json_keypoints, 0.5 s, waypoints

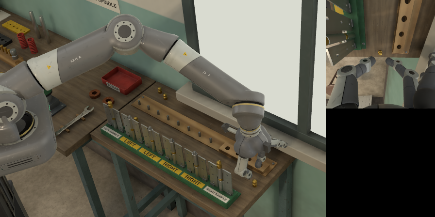R 721 -177 89, 4 5 -100, 86 51 6, 27, tips 0 -26 176, 30 124 157, 0 24 178, -30 124 157. Camera 301 -1243 1365, 12 75 -65, 95 -28 -14
{"arm": {"points": [716.3, -182.4, 209.2, 701.0, -188.9, 88.0, 741.6, -164.7, 90.8], "thumb": [0.0, -26.4, 175.6], "index": [30.3, 124.1, 157.1], "middle": [0.0, 24.2, 178.1], "ring": [-30.3, 124.4, 156.8]}}

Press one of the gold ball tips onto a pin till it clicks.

{"arm": {"points": [715.3, -181.4, 179.7, 701.9, -189.3, 58.4, 742.4, -165.2, 61.5], "thumb": [0.0, -25.7, 175.4], "index": [30.3, 123.9, 157.2], "middle": [0.0, 23.7, 177.9], "ring": [-30.3, 123.9, 157.4]}}
